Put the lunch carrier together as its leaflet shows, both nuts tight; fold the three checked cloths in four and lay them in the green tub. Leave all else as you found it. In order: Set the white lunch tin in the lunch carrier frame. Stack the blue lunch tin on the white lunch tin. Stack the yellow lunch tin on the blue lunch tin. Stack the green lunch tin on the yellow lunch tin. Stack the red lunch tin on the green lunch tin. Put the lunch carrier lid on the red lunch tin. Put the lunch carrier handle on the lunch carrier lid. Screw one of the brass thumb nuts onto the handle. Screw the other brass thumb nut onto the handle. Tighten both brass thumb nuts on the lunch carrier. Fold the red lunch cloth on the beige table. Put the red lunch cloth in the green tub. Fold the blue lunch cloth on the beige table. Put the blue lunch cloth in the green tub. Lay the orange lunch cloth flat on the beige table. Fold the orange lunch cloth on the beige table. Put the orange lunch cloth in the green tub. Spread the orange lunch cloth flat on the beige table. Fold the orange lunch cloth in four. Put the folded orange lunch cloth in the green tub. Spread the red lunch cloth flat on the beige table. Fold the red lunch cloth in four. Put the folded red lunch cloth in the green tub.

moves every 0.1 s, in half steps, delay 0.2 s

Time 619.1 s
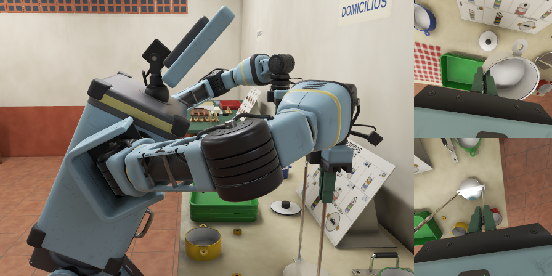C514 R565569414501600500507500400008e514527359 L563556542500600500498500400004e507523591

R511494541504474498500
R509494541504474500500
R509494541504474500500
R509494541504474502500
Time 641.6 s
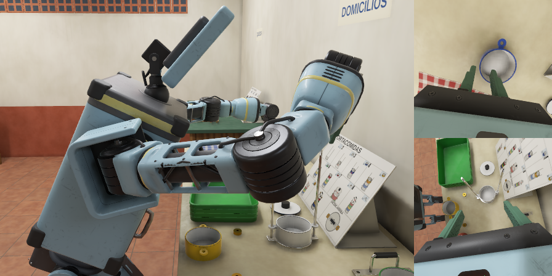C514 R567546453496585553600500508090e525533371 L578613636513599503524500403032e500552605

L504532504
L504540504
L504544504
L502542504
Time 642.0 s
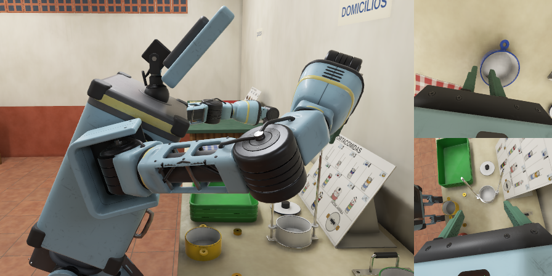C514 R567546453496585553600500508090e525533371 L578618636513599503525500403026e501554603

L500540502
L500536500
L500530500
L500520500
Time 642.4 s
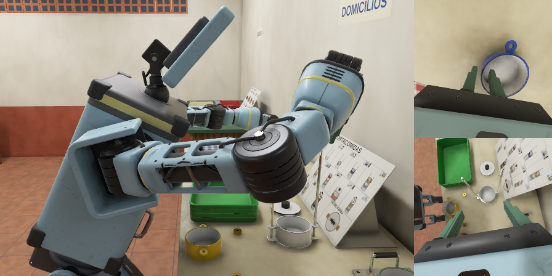C514 R567546453496585553600500508090e525533371 L579628637513599503525500403026e505561599

L500512500
hold
hold
L500500500500500500474
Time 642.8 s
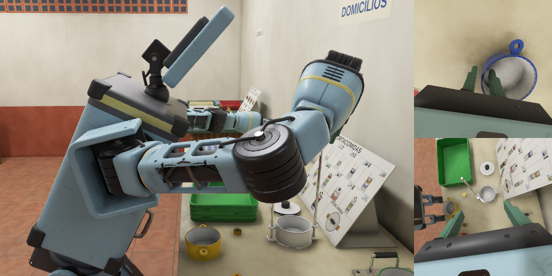C514 R567546453496585553600500508090e525533371 L579632637513599503525500403026e505562598

hold
hold
hold
hold
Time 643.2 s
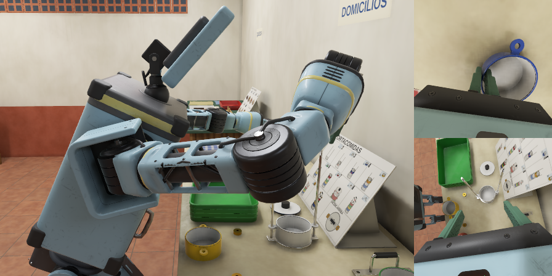C514 R567546453496585553600500508090e525533371 L579632637513599503525500403005e505562598

hold
L500496500
L498488498
L494474496
L491462493
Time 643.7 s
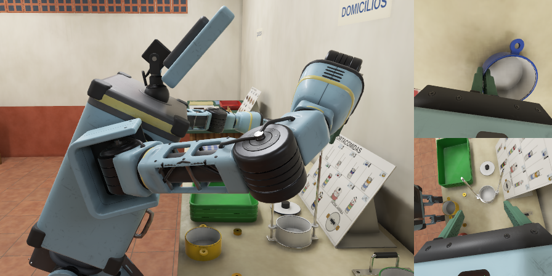C514 R567546453496585553600500508090e525533371 L579631637513599504525500403004e505562599

L489454491e467464532
L487450489
L487448489
L489446487
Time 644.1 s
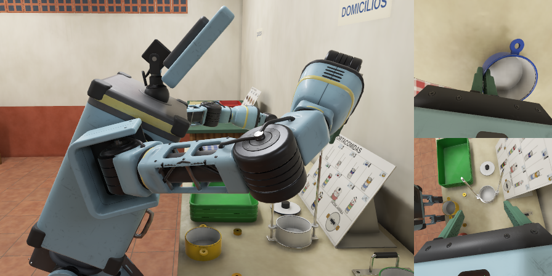C514 R567546453496585553600500508090e525533371 L576622635513599504525500403004e498555606

L489448481498502500500
L490450473
L489452459500504500500
L490452443500506500500
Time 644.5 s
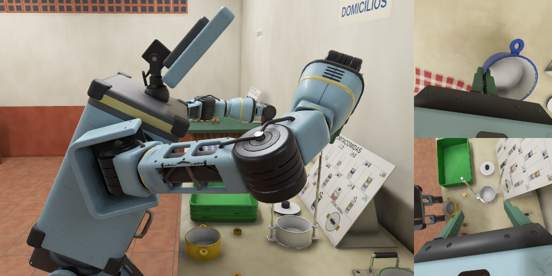C514 R567546453496585553600500508090e525533371 L574612632513599503524500403004e493551609

L491454431498506500500e481474511
L492456427498506500500
L494456425500506500500
L494458425500506502500
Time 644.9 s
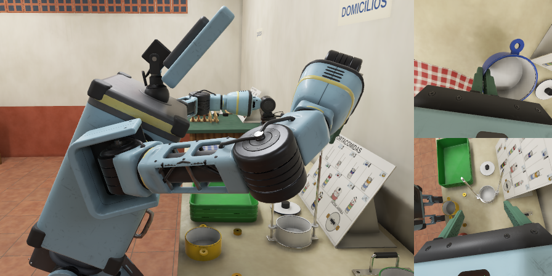C514 R567546453496585553600500508090e525533371 L572602619514599503520500402004e488546613

L494458423498508502500
L494456423498508500500
L492456423498506500500e506478494
L492454421500508500500e509474489
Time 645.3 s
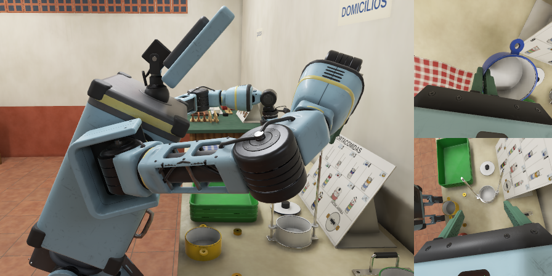C514 R567546453496585553600500508090e525533371 L571591600514599502514500401004e487541613

L494456421500508500500e515478487
L492458423498506500500e517478485
L492456425498506500500
L492456425500508500500
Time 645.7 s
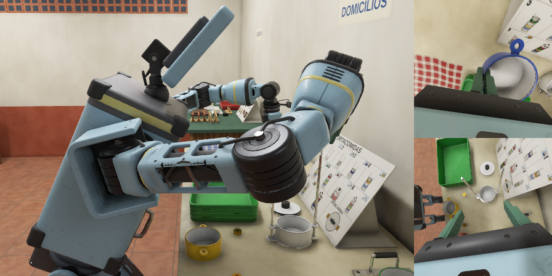C514 R567546453496585553600500508090e525533371 L569582583514599501509500400004e490536610

L494458425500508500500
L494458425498506502500
L492456423498506502500
L492454421500508500500e527468468
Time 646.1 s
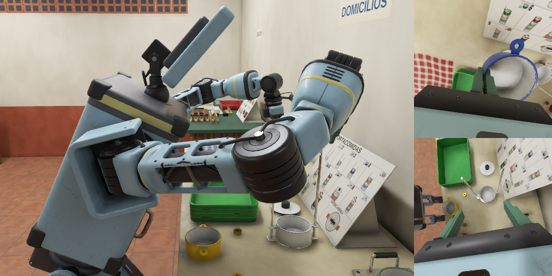C514 R567546453496585553600500508090e525533371 L568572567514599501504500400004e495532606

L492456423500508500500e525470468
L492458423498508500500e525472466
L494460425498506500500e527474462
L496462427500506500500e525472460
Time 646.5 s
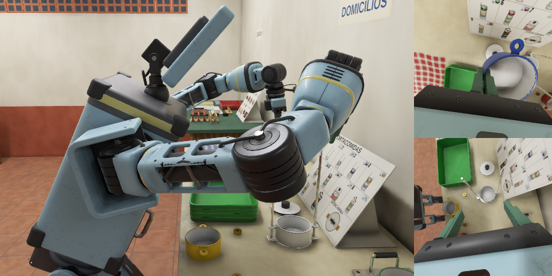C514 R567546453496585553600500508090e525533371 L566564552514599500499500400004e499527600

L496470427500506500500
L498480430
L501490432498502500500
L503498438
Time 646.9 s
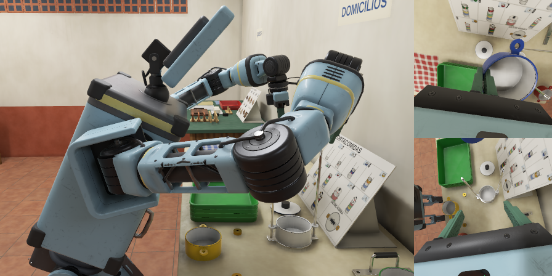C514 R567546453496585553600500508090e525533371 L565557536514599500495500400004e505521592

L505502440
L505502440e521488458
L505504440e520486455
L505502440
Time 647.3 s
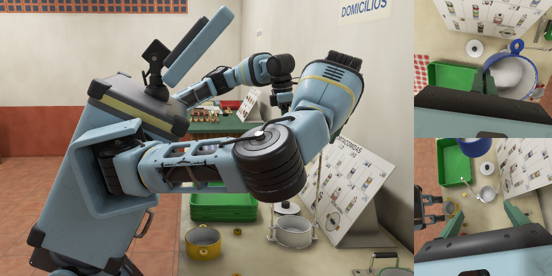C514 R567546453496585553600500508090e525533371 L566556522514599499494500400004e511519583

L505504438
L505502438
L503504442
L502506446
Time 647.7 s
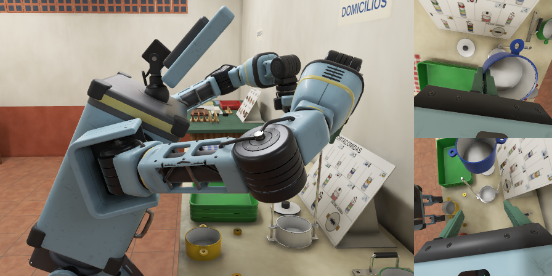C514 R567546453496585553600500508090e525533371 L568557507514599499494500400004e517517570

L503510458
L502512470
L501516484
L500518494
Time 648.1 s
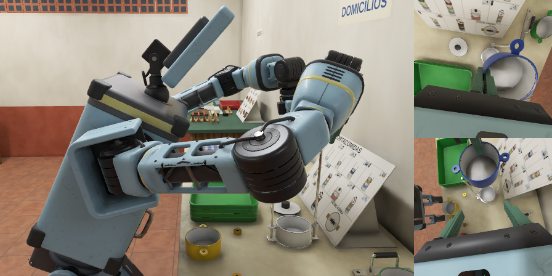C514 R567546453496585553600500508090e525533371 L568559498514599499494500400004e520518562

L500518500e502504502
L500516500e500500502
L500510500
L500506500
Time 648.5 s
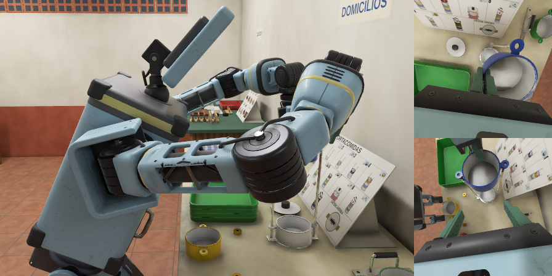C514 R567546453496585553600500508090e525533371 L568563497514599499494500400004e520519562

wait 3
L500500500
hold
L500504500
L498506500500498500500
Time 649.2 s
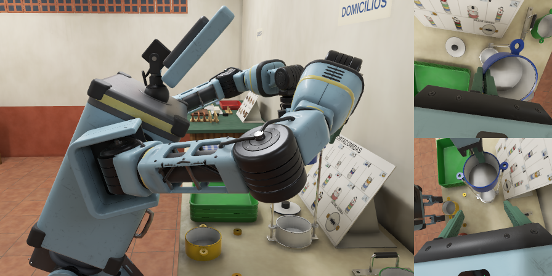C514 R567546453496585553600500508090e525533371 L568564497514599499494500400004e520519563

L500506500
L500504500
L500504500
hold
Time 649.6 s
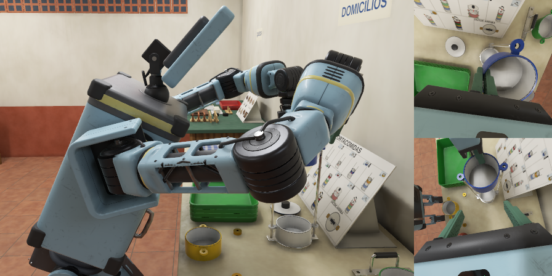C514 R567546453496585553600500508090e525533371 L568565497514599499495500400004e520520563

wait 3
L500500500
L500502502500498500500
hold
L500504500
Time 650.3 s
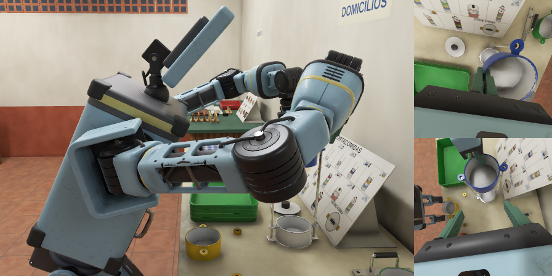C514 R567546453496585553600500508090e525533371 L568566497514599499495500400004e521520563

L500506500
L500508500
L500508500
L498508500
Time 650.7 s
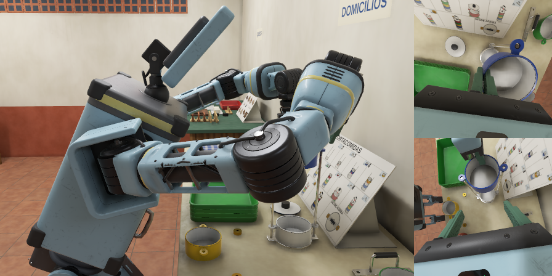C514 R567546453496585553600500508090e525533371 L568567497514599500496500400004e521521563

L498508500
L500508500
L500508500
L500508500
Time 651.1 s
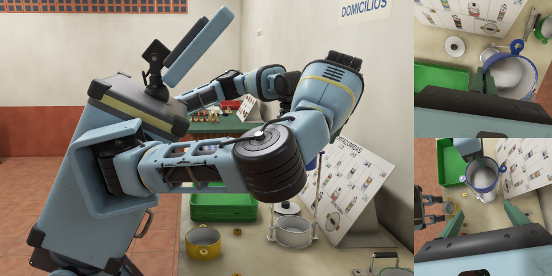C514 R567546453496585553600500508090e525533371 L568569497514599500496500400004e521521563

L500506500
hold
L500502500
hold
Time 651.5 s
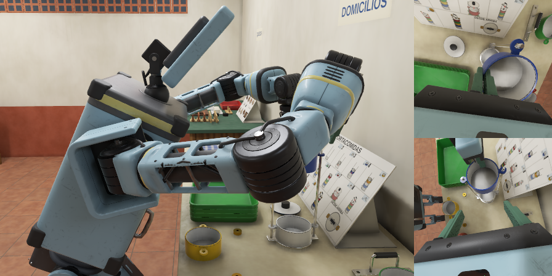C514 R567546453496585553600500508090e525533371 L568571497514599499496500400004e521522564

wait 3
L500502498
L500504498
L500506498
L500504500
L500504500
